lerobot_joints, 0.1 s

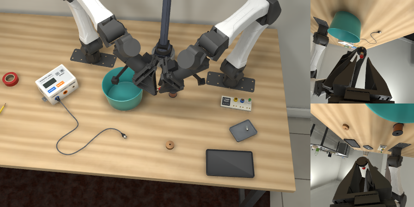R joints 51 -13 120 21 70 -41, 275 20 167, 19 79 -58, -94 -3 -35, 29. L joints 37 -22 122 32 60 -22, 272 52 187, 22 -79 -57, 96 29 -3, 28. Camera 926 191 1188, -50 -13 -86, -22 98 -1
{"right_j1.pos": 51.3, "right_j2.pos": -12.7, "right_j3.pos": 120.5, "right_j4.pos": 20.6, "right_j5.pos": 69.7, "right_j6.pos": -40.9, "right_grip.pos": 38, "left_j1.pos": 36.7, "left_j2.pos": -22.1, "left_j3.pos": 121.5, "left_j4.pos": 31.6, "left_j5.pos": 59.8, "left_j6.pos": -21.9, "left_grip.pos": 37}

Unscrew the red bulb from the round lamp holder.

{"right_j1.pos": 49.5, "right_j2.pos": -10.4, "right_j3.pos": 117.0, "right_j4.pos": 24.8, "right_j5.pos": 65.7, "right_j6.pos": -42.4, "right_grip.pos": 32, "left_j1.pos": 39.6, "left_j2.pos": -25.1, "left_j3.pos": 124.4, "left_j4.pos": 30.8, "left_j5.pos": 61.8, "left_j6.pos": -42.1, "left_grip.pos": 37}
